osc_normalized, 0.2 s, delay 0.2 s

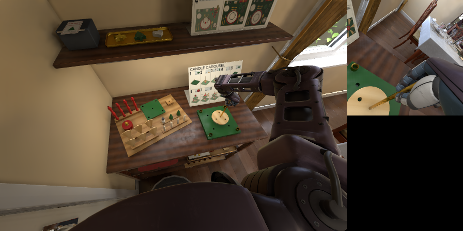R 482 -432 222, 0 0 -100, -16 -99 0, 0, tips 13 33 105, 20 47 106, 5 43 105, -8 34 51, -18 33 47. Base. Camera 120 -19 778, 53 -12 -84, -22 -98 0

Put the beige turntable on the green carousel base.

[0.000, -0.002, -0.003, 0.000, 0.000, 0.000, 1.00, 0.000, 0.000, 0.000, 0.000, 0.000, 0.000, 0.000, 0.000, 0.000, 0.000, 0.000, 0.000, 0.000, 0.000, 0.000, 0.000, 0.000, 0.000]
